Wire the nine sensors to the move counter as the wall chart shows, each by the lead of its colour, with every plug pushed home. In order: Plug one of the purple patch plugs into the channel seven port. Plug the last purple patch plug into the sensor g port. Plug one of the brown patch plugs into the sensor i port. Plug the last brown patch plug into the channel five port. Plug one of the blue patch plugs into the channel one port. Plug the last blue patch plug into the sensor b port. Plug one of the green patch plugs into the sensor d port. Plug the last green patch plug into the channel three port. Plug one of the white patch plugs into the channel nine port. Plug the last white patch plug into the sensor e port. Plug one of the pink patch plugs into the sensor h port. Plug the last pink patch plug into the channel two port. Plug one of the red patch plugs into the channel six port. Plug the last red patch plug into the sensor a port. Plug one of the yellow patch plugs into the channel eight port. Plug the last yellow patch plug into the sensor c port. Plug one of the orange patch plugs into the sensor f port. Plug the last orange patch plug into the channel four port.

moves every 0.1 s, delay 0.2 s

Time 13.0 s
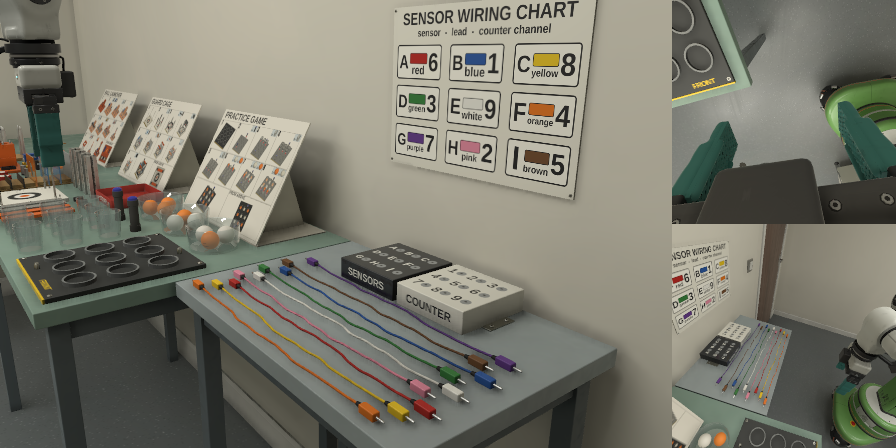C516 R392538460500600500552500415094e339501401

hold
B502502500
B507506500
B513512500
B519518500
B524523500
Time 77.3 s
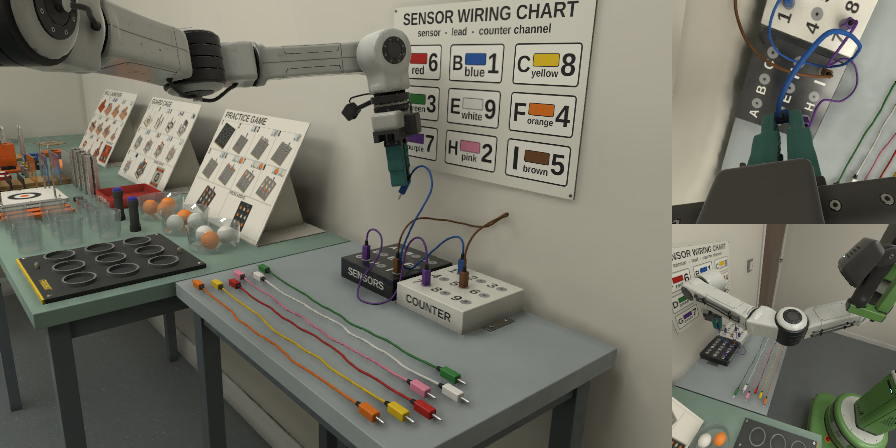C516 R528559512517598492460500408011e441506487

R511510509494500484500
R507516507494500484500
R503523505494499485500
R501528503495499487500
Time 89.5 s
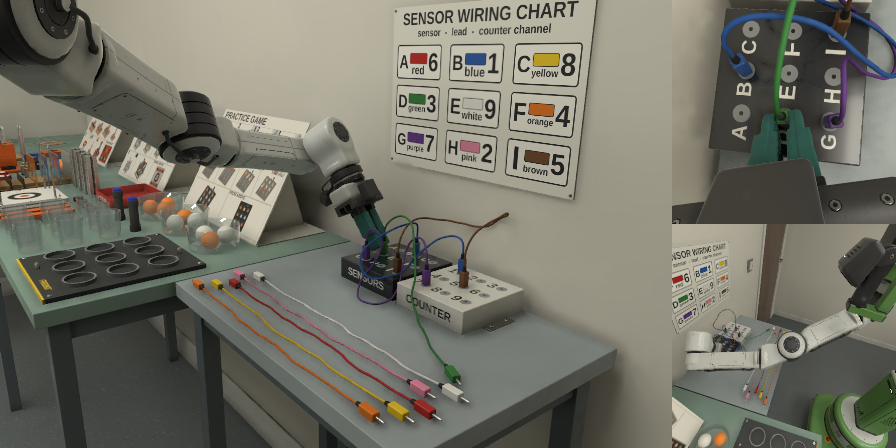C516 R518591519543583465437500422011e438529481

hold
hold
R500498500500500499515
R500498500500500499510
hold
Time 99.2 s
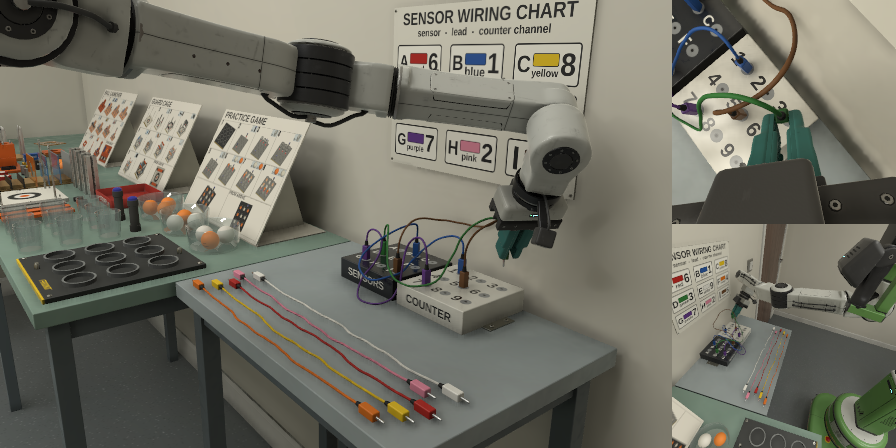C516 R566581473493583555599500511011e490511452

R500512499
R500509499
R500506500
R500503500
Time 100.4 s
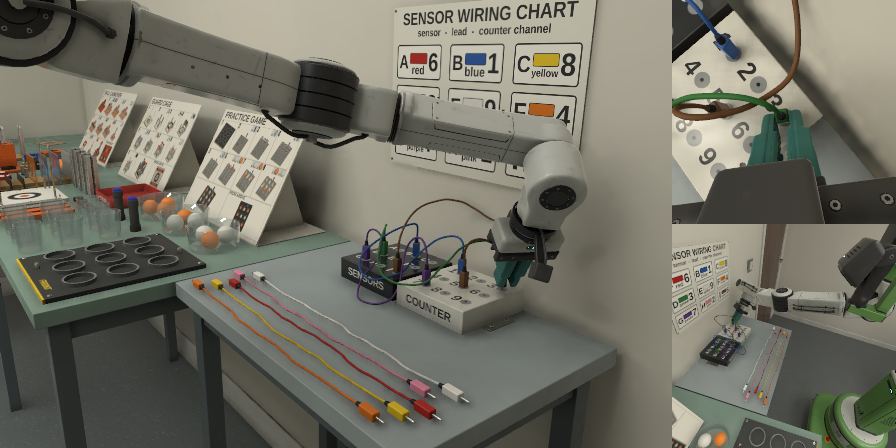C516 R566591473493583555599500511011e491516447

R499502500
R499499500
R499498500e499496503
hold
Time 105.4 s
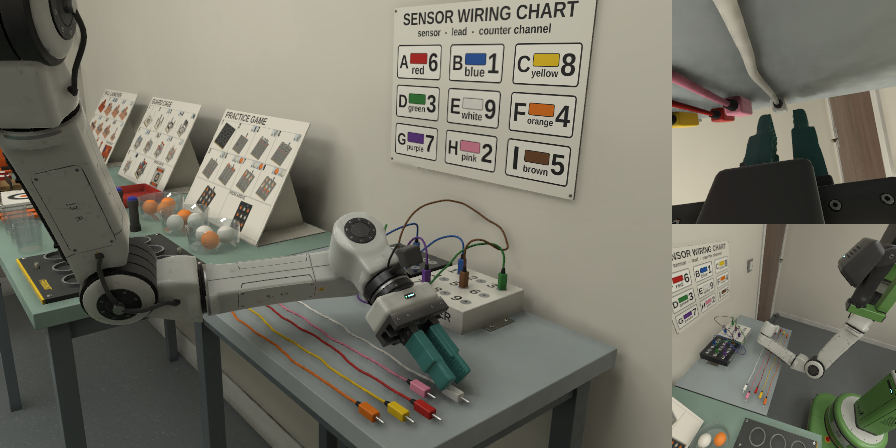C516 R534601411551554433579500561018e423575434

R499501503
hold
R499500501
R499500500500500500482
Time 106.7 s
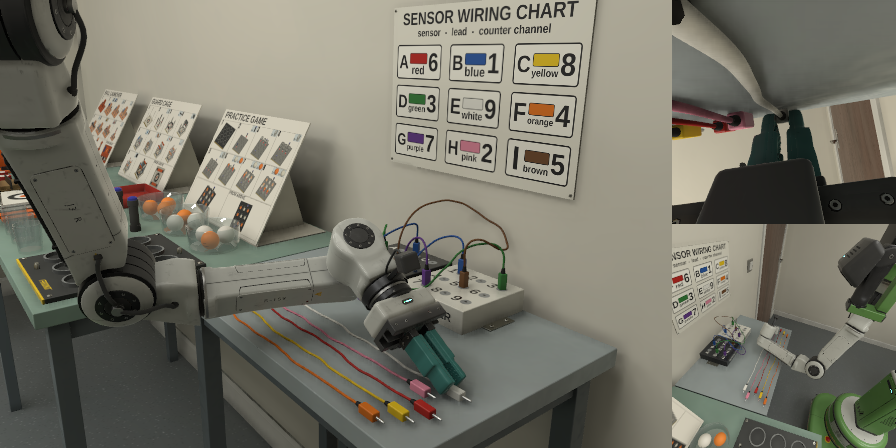C516 R534602412551554433579500561011e423575434

R502465507510504508500
R503453513517506513500e531459562
R505448521523507516500e545442569
R507449528525508516500e554432560
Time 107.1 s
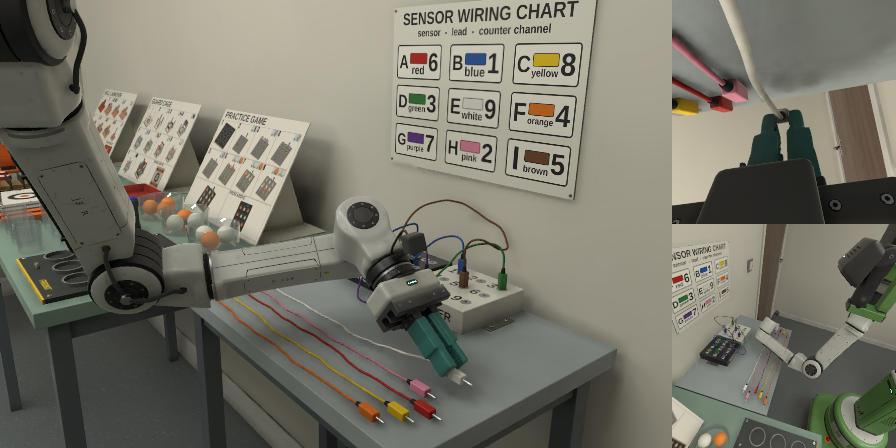C516 R534588415541569440582500557011e430566450

R509452536527508516500e557427547
R509457542529508516500e555424534
R510464546530508516500e550427521
R510471547530508515500e543433510
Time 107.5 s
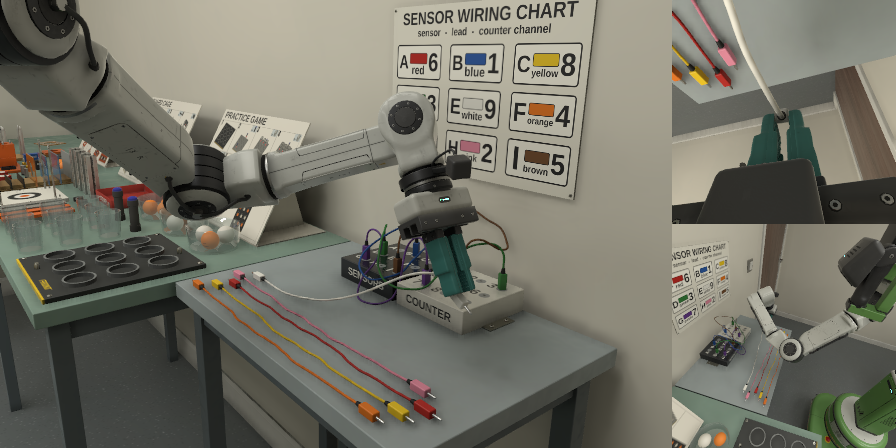C516 R537570427519592465587500549011e453536471

R509481543527507513500e535438504
R507489538524506510500e527448500
R505495530516504506500
R503498520
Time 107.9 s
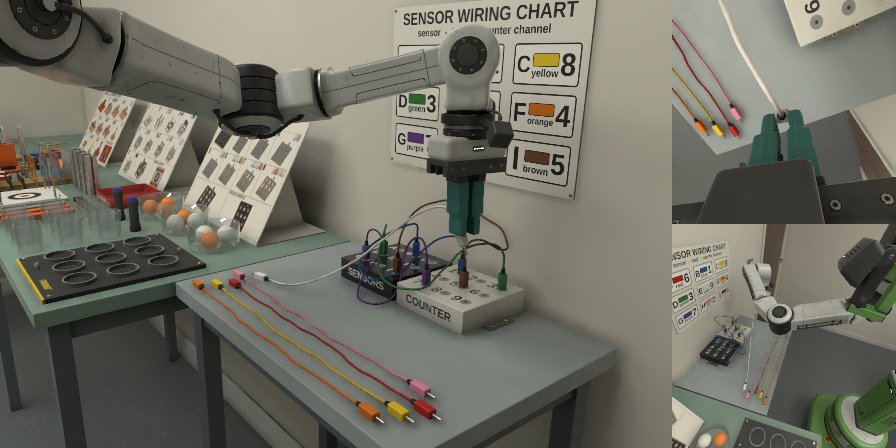C516 R542559448496600509593500538011e468510474

R501500511
hold
hold
hold
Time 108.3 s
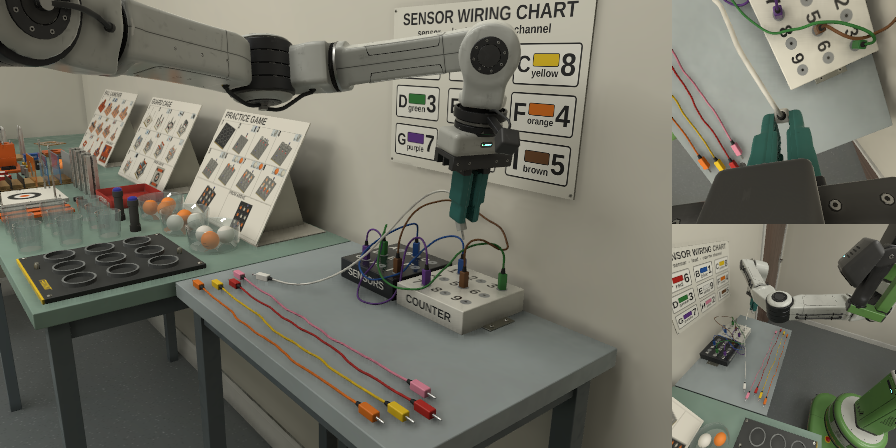C516 R543559453495599514593500537011e469507474

hold
hold
hold
R499500499
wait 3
R504499505504500502500
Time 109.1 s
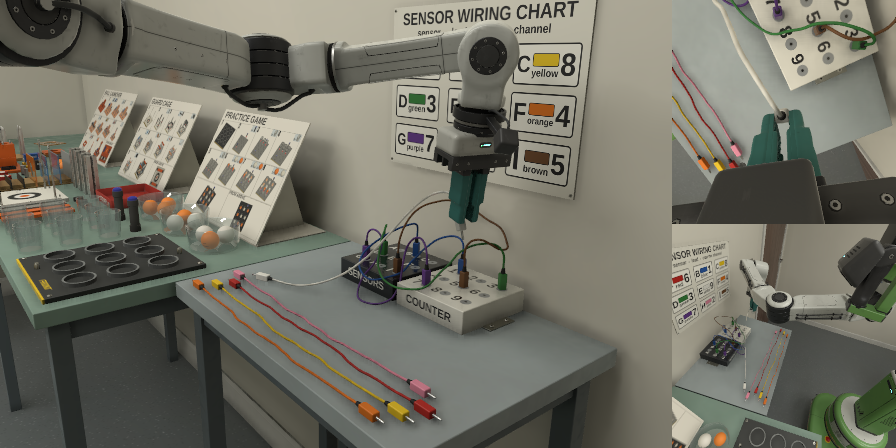C516 R542559453495599514593500537011e469507474

R507499510507500503500
R509501513511500504500
R509504513514500505500
R508509510516500506500
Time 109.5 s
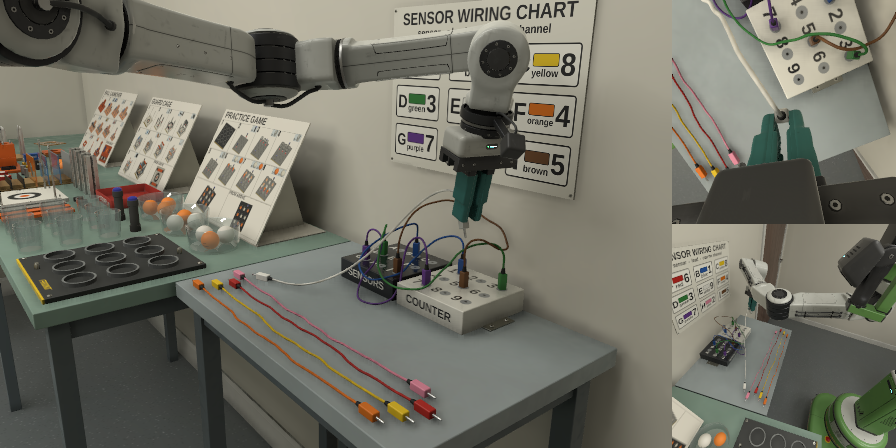C516 R545559457490596526593500537011e473505471

R507515506516500506500
R505522503515500506500e520502480
R503527501513501505500e519506480
R501532500508501503500e510513486
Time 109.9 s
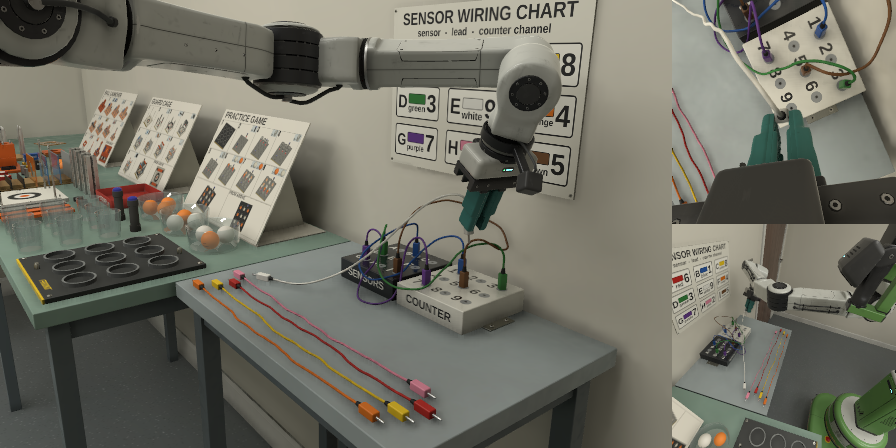C516 R548565460482588544593500537011e482504464

R500535500503500501500e505517490
R500529500
R500520500
R500516500
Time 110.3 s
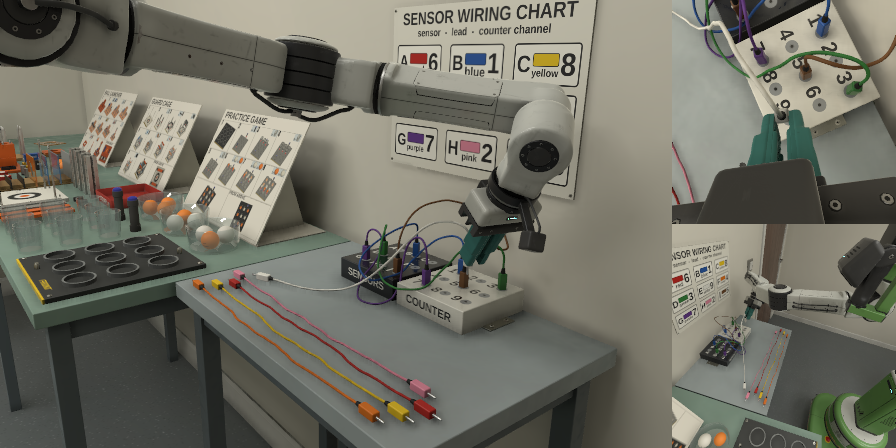C516 R548580460480584551593500537011e485509459

R500515500
R500512499
R500508499
R500505500
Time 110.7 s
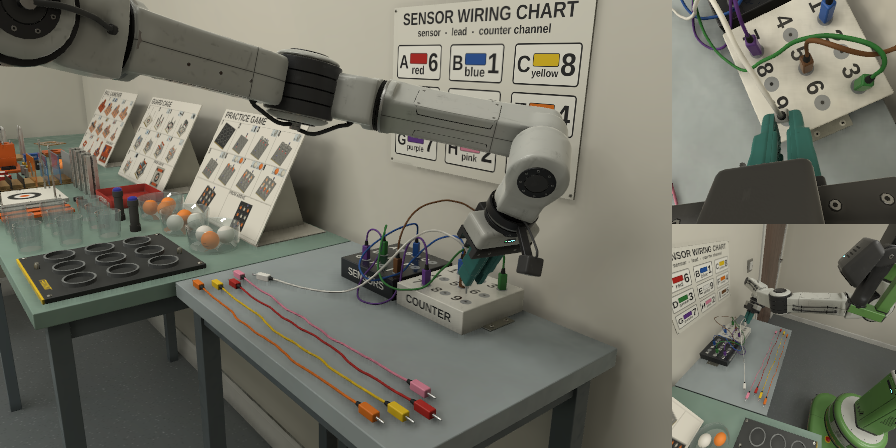C516 R548585460480584551593500536011e485513457

R500503500
R500503500
R500505500
R500507500
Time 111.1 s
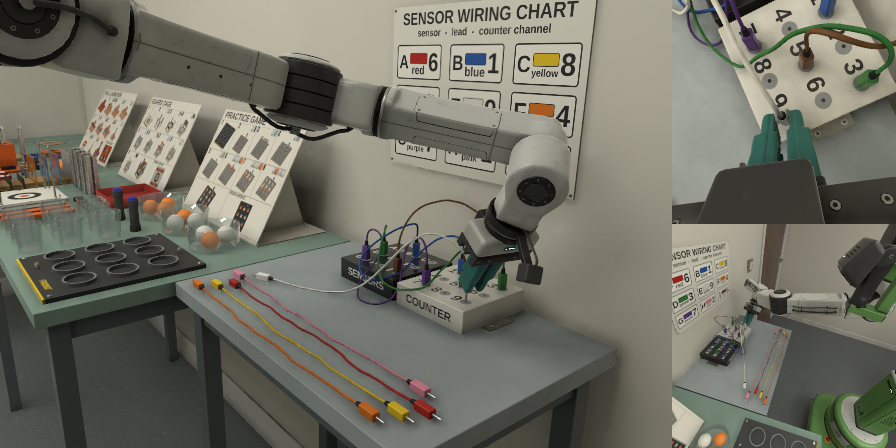C516 R548588460480584550593500537011e485514456

R500509500
R500511500
R500511500
R500510500
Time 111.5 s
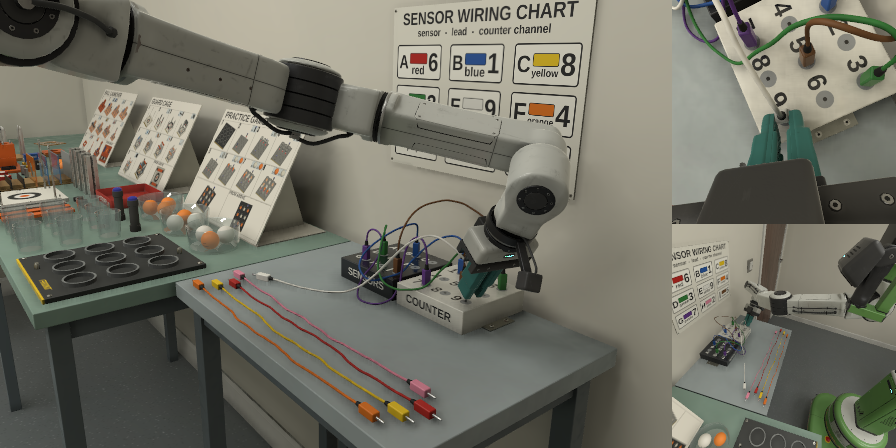C516 R548590460479584551593501537011e486516455

R500506500
R500502500
R500499500
R500498500
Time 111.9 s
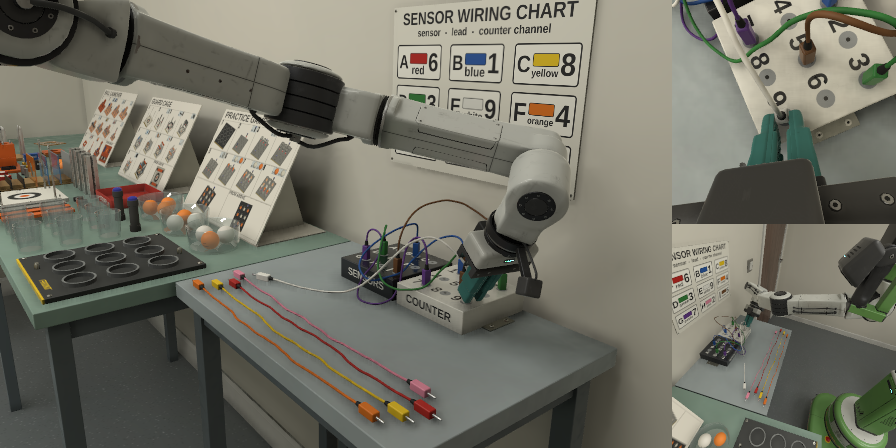C516 R548591460479583551593500537011e486516455

hold
R500498500
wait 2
R500498500500500500515
R500498500500500500510
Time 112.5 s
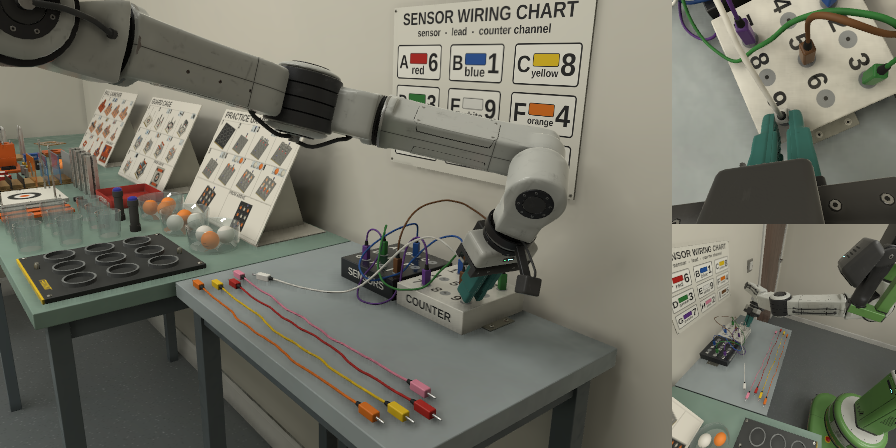C516 R548591460480584550593501536011e485516456

hold
hold
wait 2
R500495498
R500487497
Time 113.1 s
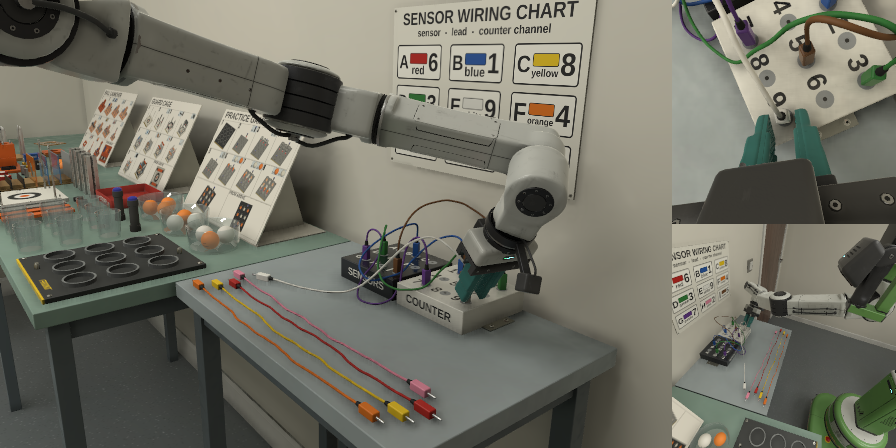C516 R549591460480584550593500537021e485516456

R497475497500502500500e495485511
R491464499499507499500e488478522
R486462502497515499500e478477531
R483471505494524499500e465481538
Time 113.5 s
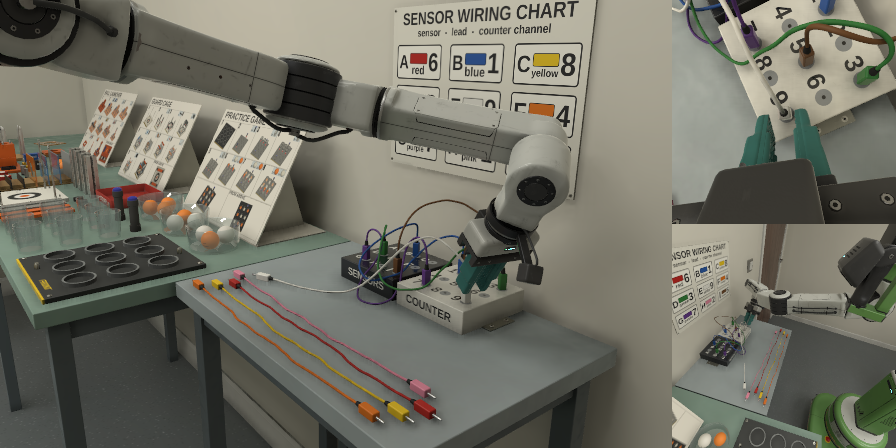C516 R547581459483585551595500532021e483511460

R481480508492530500500e459485538
R479484511491533500500e453486537
R476487513490533501500
R473489515489533503500
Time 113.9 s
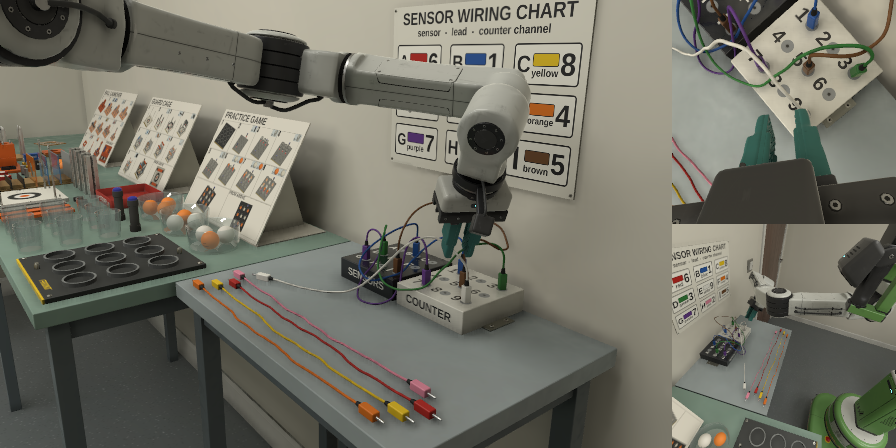C516 R539571462504590544600500491021e466503476

R470490517489532504500
R468493520489532506500e444494521
R465495522489531508500e450495515
R463497523489531509500e454496511
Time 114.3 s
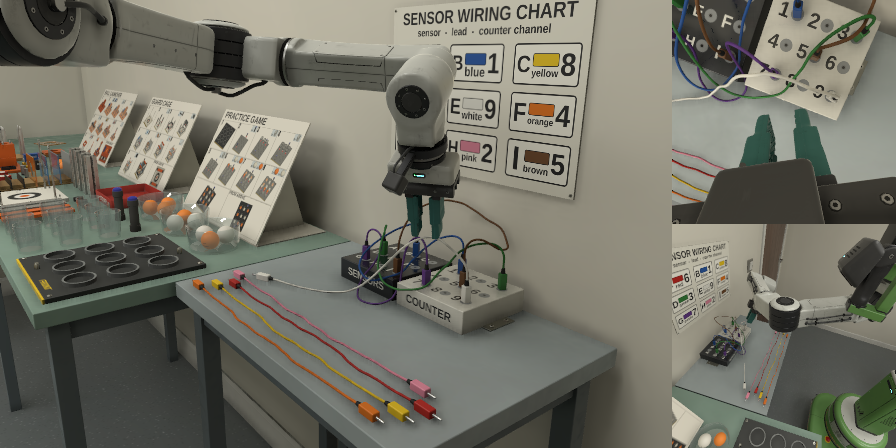C516 R527567469515596525584500446021e443501488

R462499525489531511500e461507506
R460502526490531513500e471514502
R458505526491530515500e481507501
R457507528493529517500e488495502
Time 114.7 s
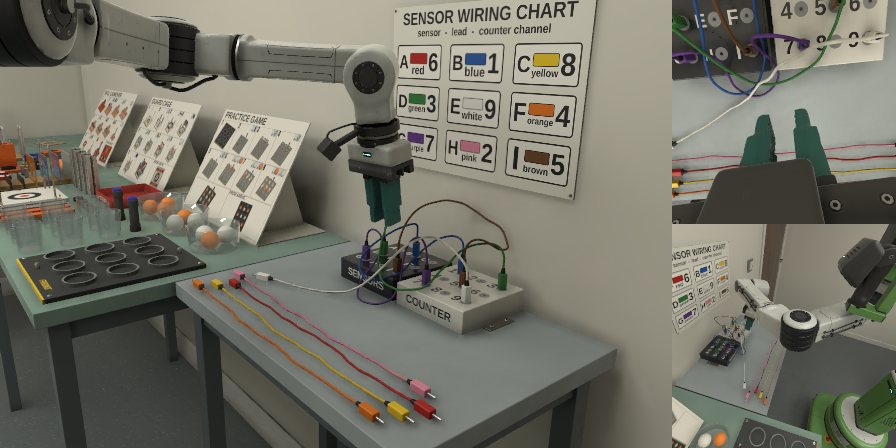C516 R511566480506600504552500415021e426503491

R457509529494528519500e497494501
R457511528496528521500e503497500
R458513528498527522500e508501499
R459516527500526524500
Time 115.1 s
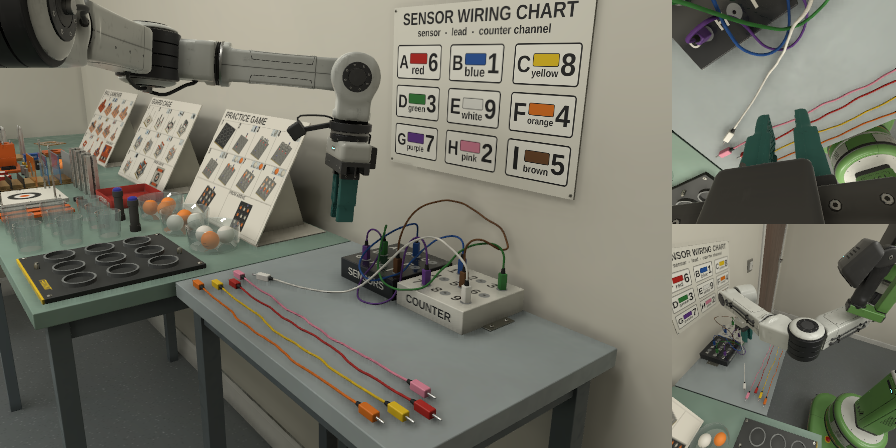C516 R492570492479598497513500401021e423501491

R461518526502524525500
R464519524505523526500
R467521522508522526500e526498497
R471523520510521527500e531499495
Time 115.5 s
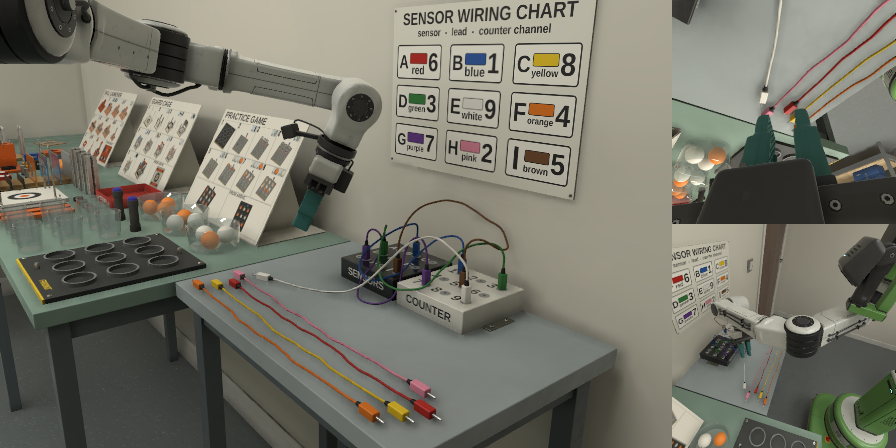C516 R475578503448584512477499403021e428501491

R477524517511518524500e534508492
R483524513510514519500
R488524508507509513500
R494521504
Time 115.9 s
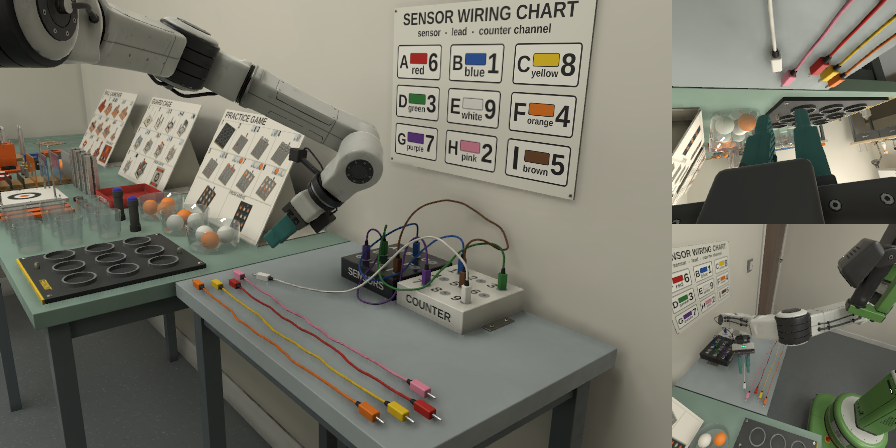C516 R465588510429559538453500412021e440504488

R498513502
hold
R500502500
hold
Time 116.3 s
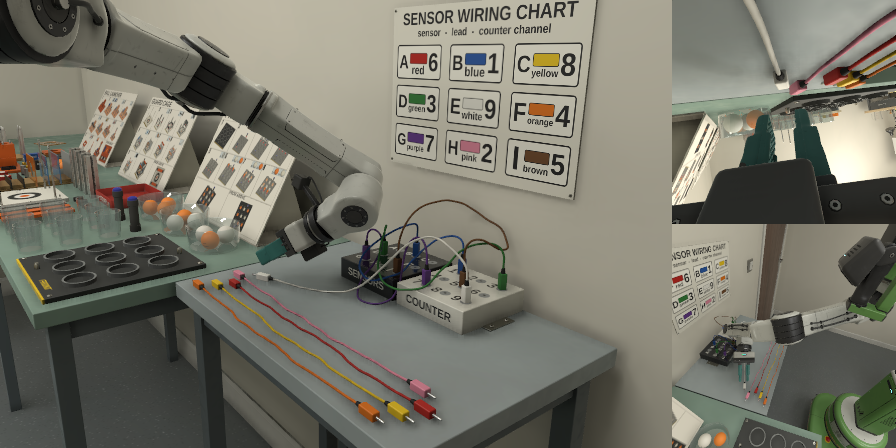C516 R463594512427554542450499413021e443509486

hold
R499505499500500500497
R497511498
R498514498500500500507
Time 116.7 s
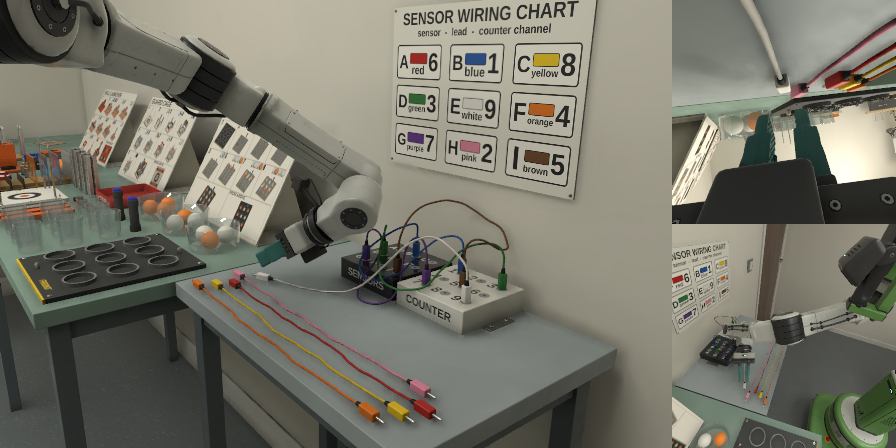C516 R463594512427554542450500413021e443509486

R499514499
R500511500
R500507500
R500503500
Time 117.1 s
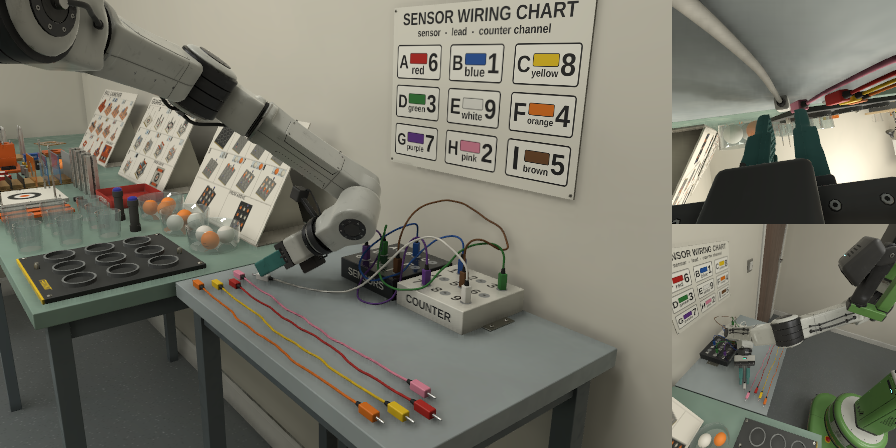C516 R462600511427554541450499413018e443514485

hold
hold
R500500499500500500482
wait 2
R500499500
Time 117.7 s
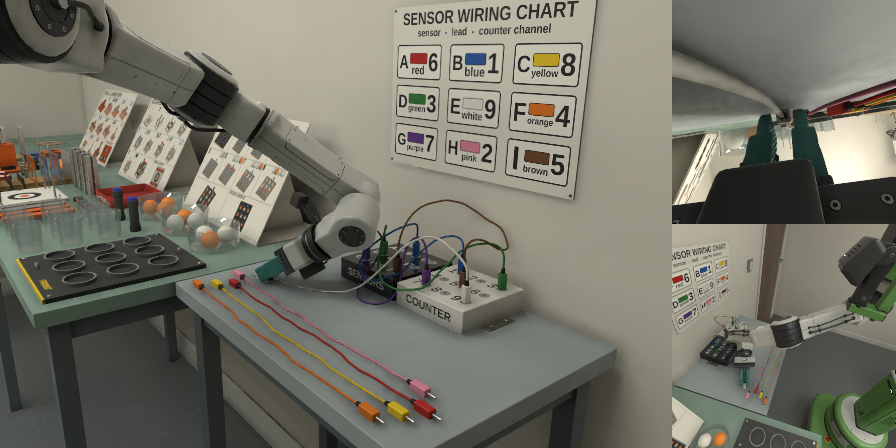C516 R462602511427554542450500413018e444514484

hold
hold
hold
hold
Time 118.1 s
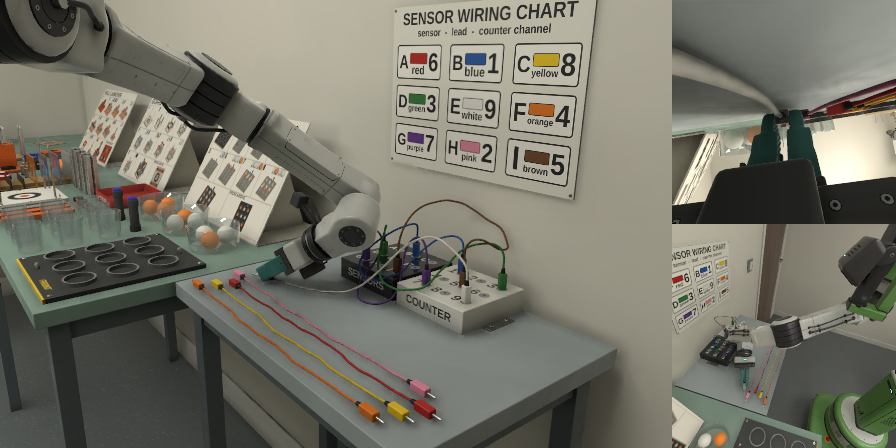C516 R462602511427554542450500413011e444514484

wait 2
R501492500500500499500
R503481500499498497500
R509467500495494490500e483472512
R517457500491489482500e475466514
R527453498490486478500e471473511
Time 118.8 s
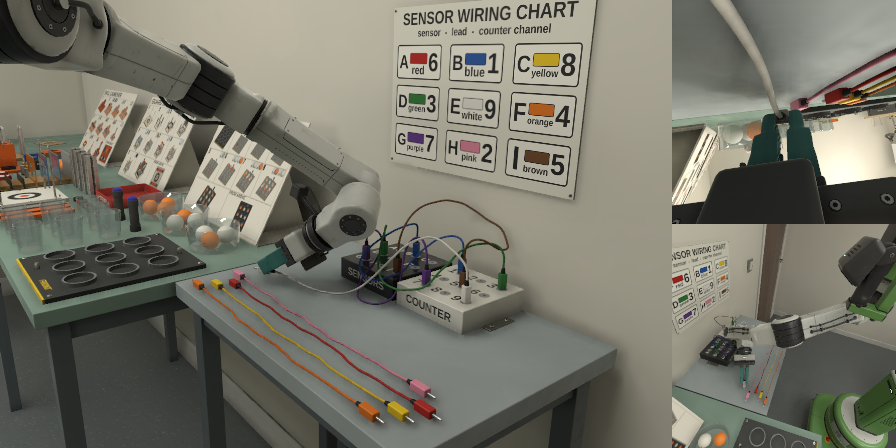C516 R465592511431563535455500411011e440508487

R536454495490486476500e474487507
R544458493491486475500e483496504
R549461493493485474500e492497502
R554466491494485473500
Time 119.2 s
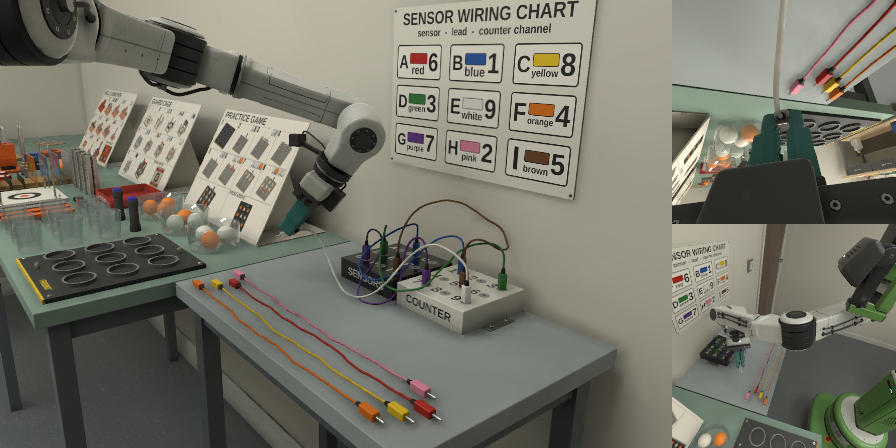C516 R481573509453588512475500403011e430501490

R557471489495485472500
R558477488497485472500
R556481489499485472500
R548487489500486474500
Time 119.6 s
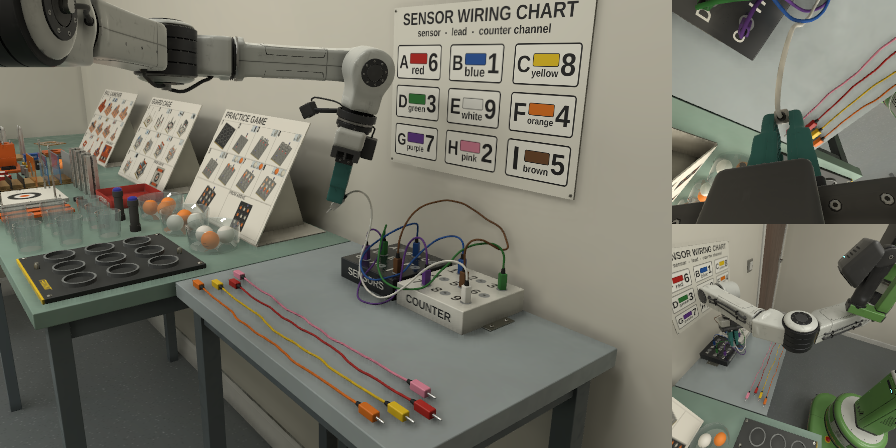C516 R505561504490600501497500400011e430501490

R538492491501488478500
R527497494501493487500
R518500495
R510501497
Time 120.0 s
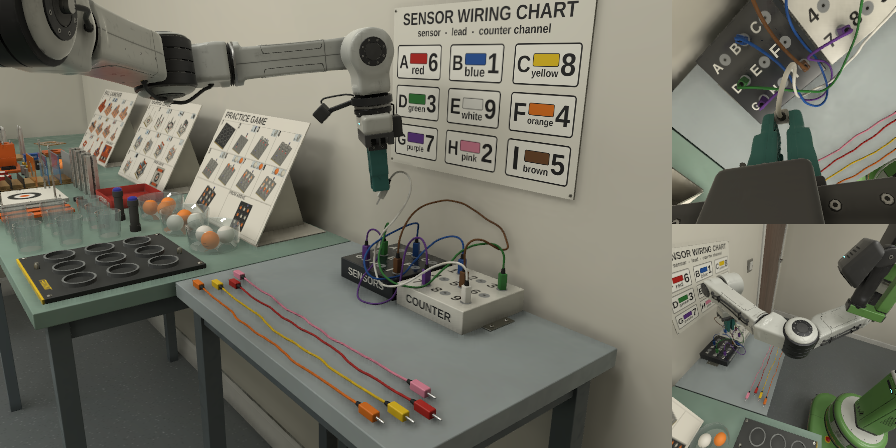C516 R519558501515599502511500401011e429507490

hold
hold
hold
hold
R503499505500500496500
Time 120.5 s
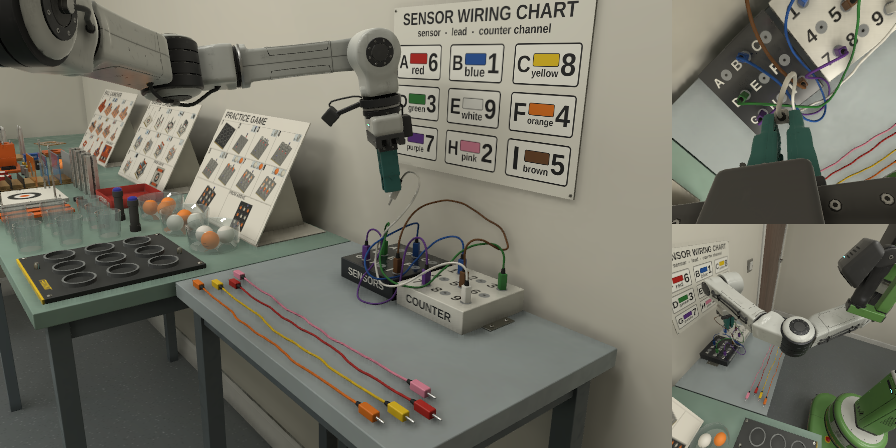C516 R521559501515599502511500401011e431507489

R506499511501500492500
R507501515501500488500
R508505515501500485500
R505511512502500483500
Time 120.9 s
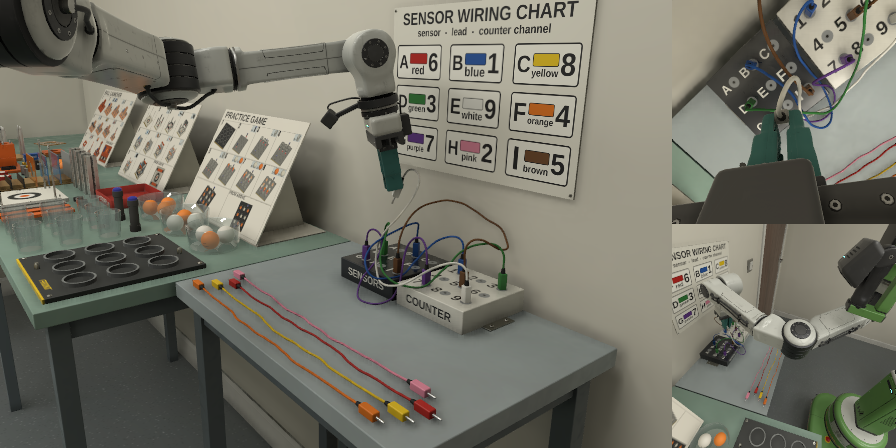C516 R523559505525597503511500401011e428510489

R502515509502500483500
R500522505502500484500
R500528503502499486500
R500534501501499491500
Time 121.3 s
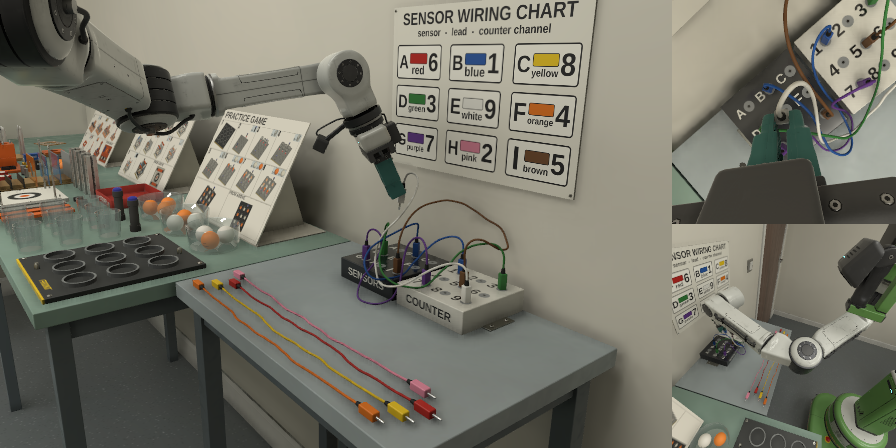C516 R525567509550587505511500401011e417522486

R500535501e496521490
R500529501e500511494
R499520501
R499517500
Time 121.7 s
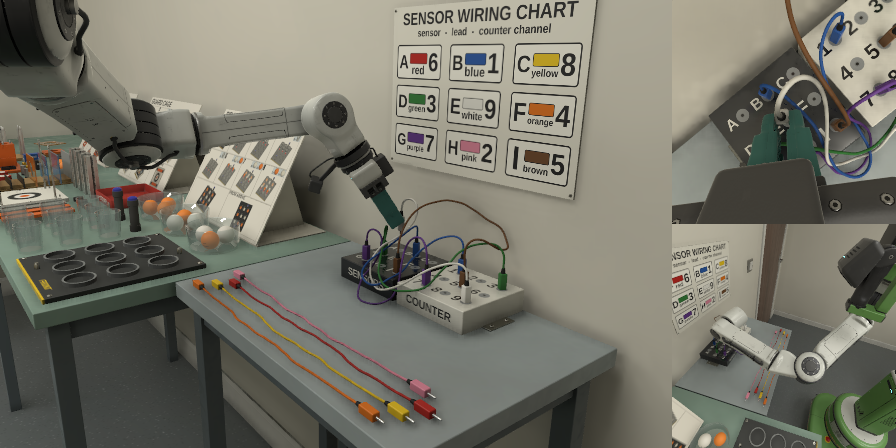C516 R525579509554584506511500401011e414532482

R500516500
R500512500
R500509499
R500506499
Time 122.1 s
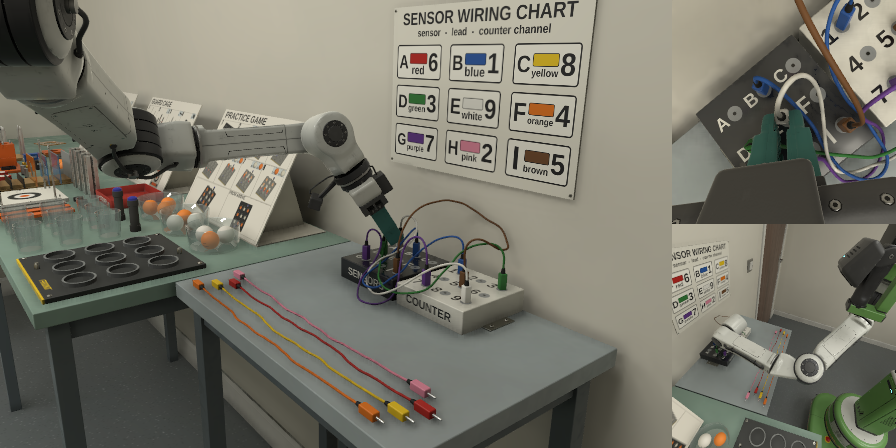C516 R525586509554584506511500401011e415535480

R500504500
R499504500
R500505500
R500507500
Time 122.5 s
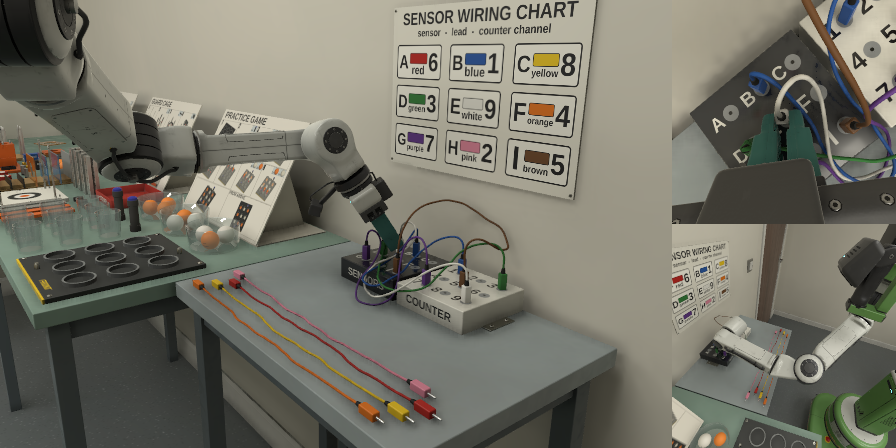C516 R525588509554584506511500401011e415537479

R500509500
R500512500
R500512500
hold
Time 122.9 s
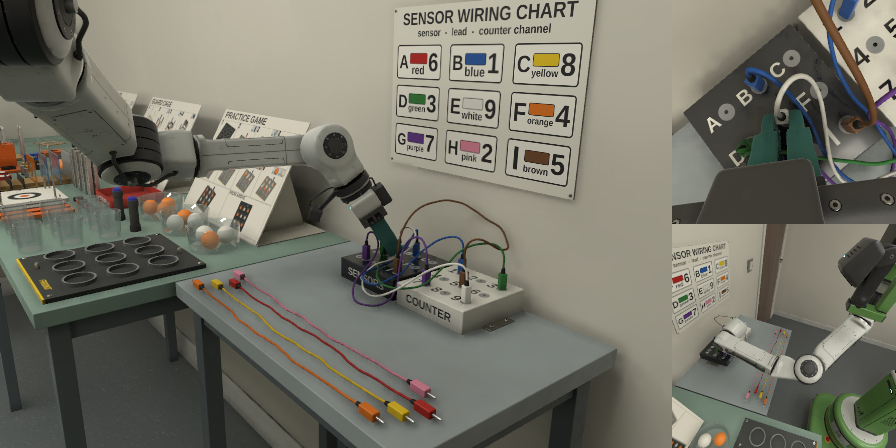C516 R525590509554584506511500401011e415538478

hold
R500502500
R500499500
R500498500
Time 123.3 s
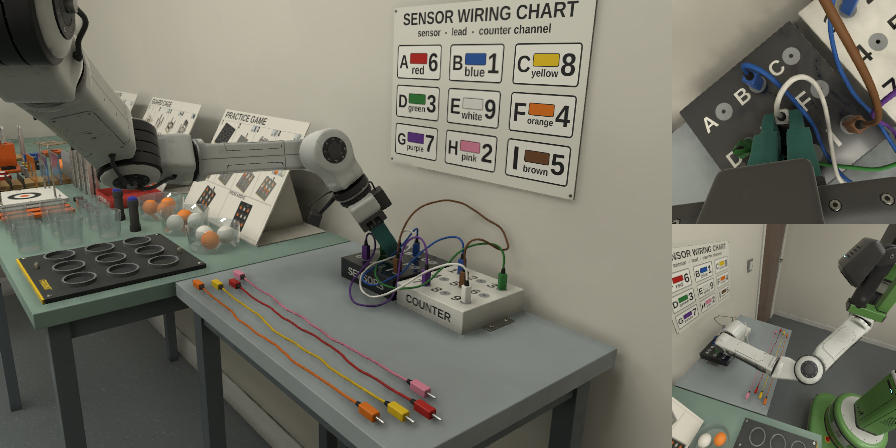C516 R525592509555584506511500401011e415539478

hold
hold
R500498500500500500514
R500498500500500500510
hold
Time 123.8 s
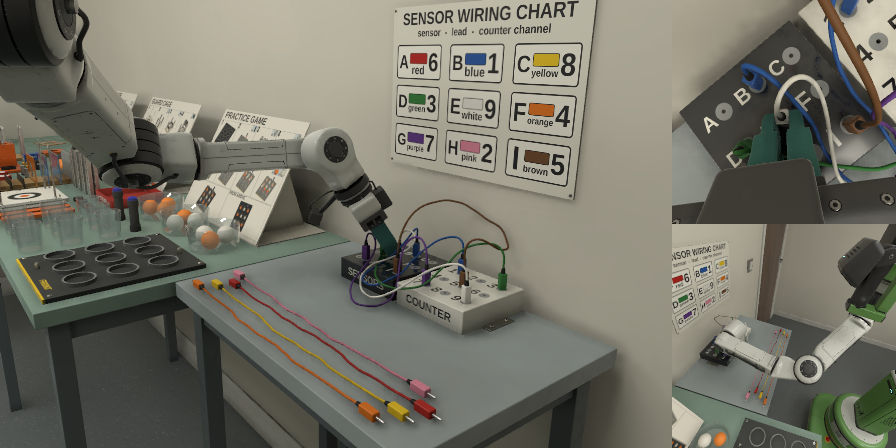C516 R525592509554584506511500401011e415538478

hold
hold
hold
hold
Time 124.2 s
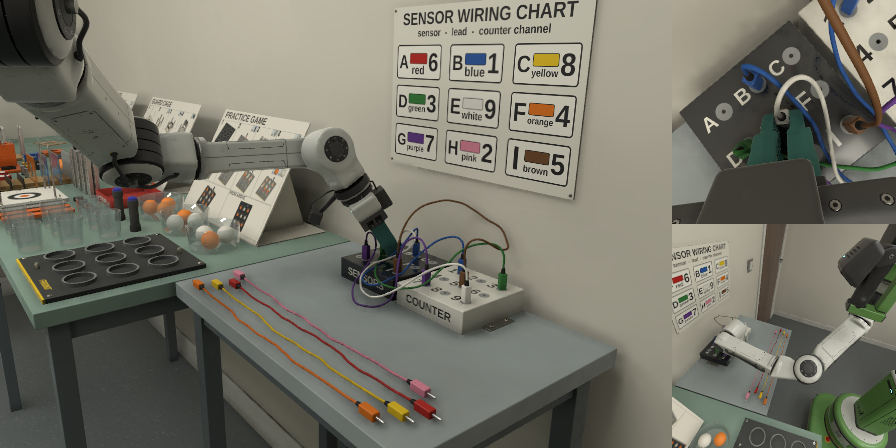C516 R525591509554584506511500401021e415538478

hold
R498496500
R496487500
R489476500500501501500e489487507
R479465500500502505500e483478511
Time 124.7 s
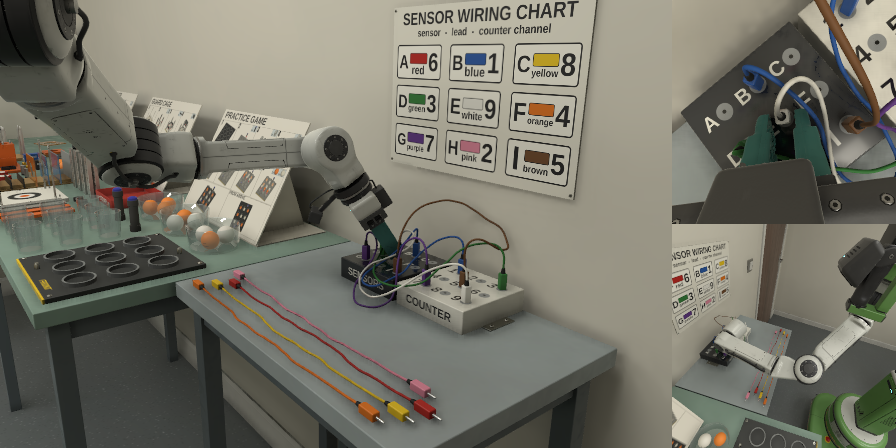C516 R524589509554584506511500401021e414537479

R471464501499505513500e491467516
R468472500498508522500e507457520
R466480500499511529500
R462486501500513531500
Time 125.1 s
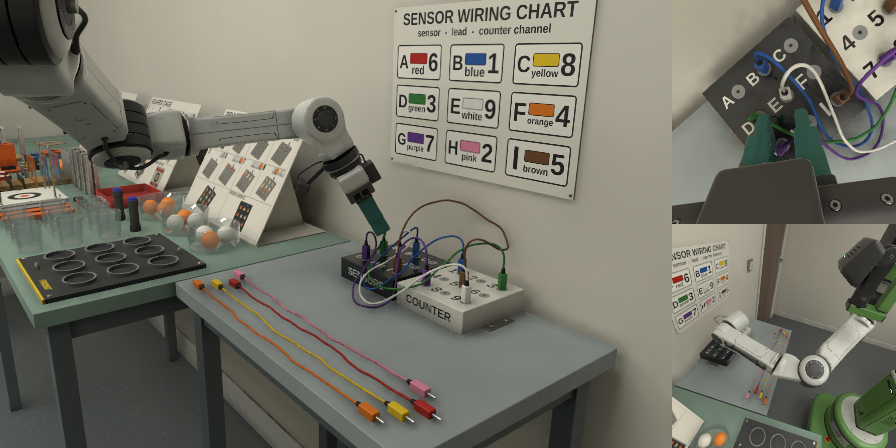C516 R515577510543590503507500400021e411525485

R459491502501514531500
R456496503503515531500
R454500503505516530500
R452503503506517529500e509478504
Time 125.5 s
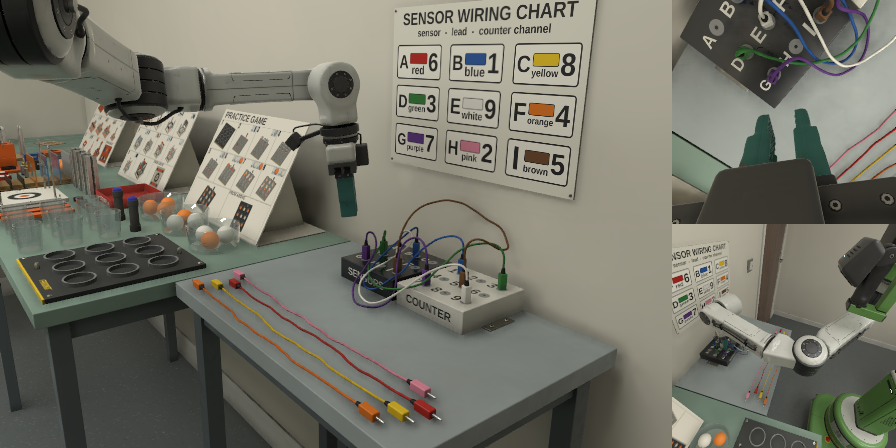C516 R496572510496600501485500401021e419509490

R451507503508517528500e505481503
R451510504510519527500e501487502
R453513504511520526500e498494501
R454515503512521524500e495502500
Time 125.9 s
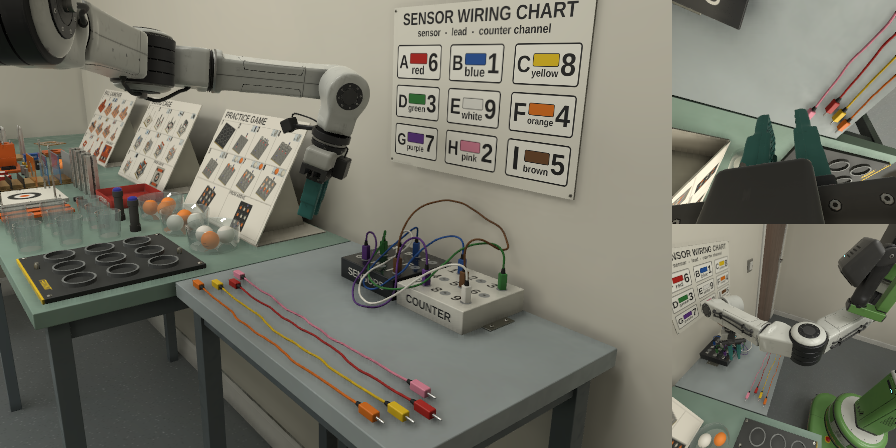C516 R478574512463592515464501407021e420502491

R458518503514522521500e493502500
R463521502515524519500e497501500
R471524502514523516500e504500500
R478527500511519512500e510504499
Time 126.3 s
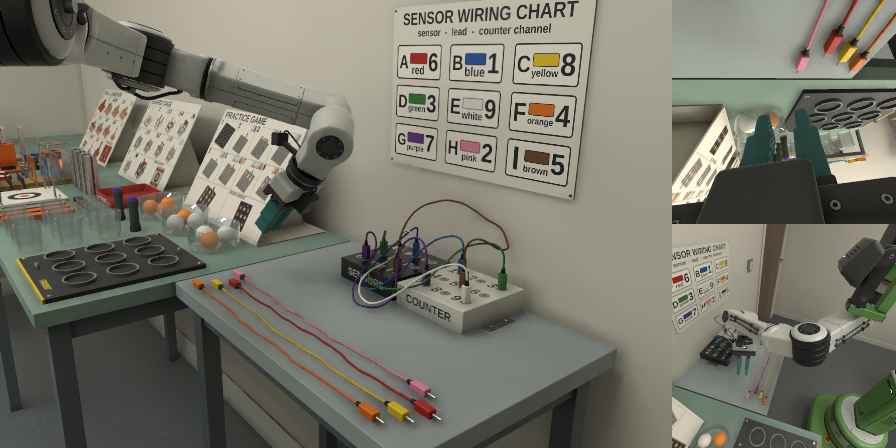C516 R458582514446567550433501426021e418502491

R486525500507512507500
R493520500503505503500
R497513500
R499506499
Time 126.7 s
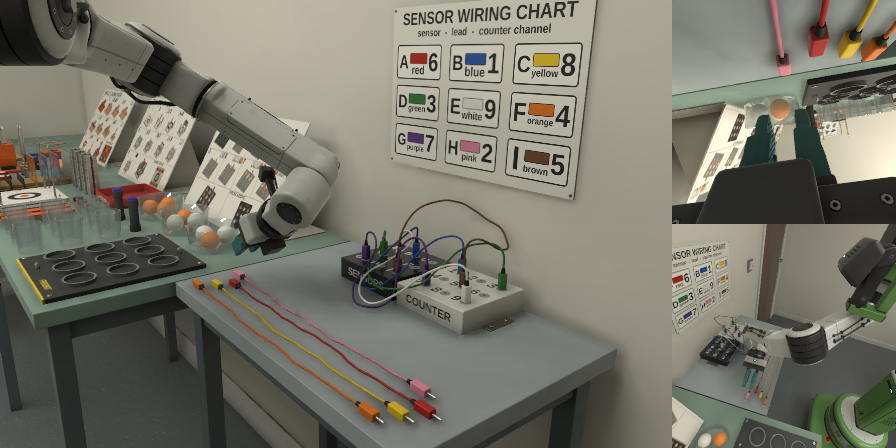C516 R451593514450554567420500440021e421505491

hold
hold
R498505500500500500497
R496511499
